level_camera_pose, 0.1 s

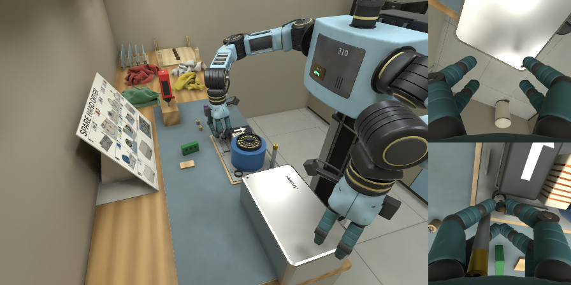R 5 526 729, 4 100 -5, 50 -6 -87, 7, tips 19 -11 130, 19 12 131, -19 5 128, -19 -5 128. L 217 397 233, 0 100 0, 70 0 71, 58, tips 18 37 131, 19 -37 131, -19 -37 131, -19 37 131. Base. Camera 1440, -2 62 79, 100 3 0
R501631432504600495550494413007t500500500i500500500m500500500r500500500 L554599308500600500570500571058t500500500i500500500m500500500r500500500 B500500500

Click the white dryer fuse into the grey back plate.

R501632432504600496550494413000t500517492i500472483m500481489r500520487 Li500501500
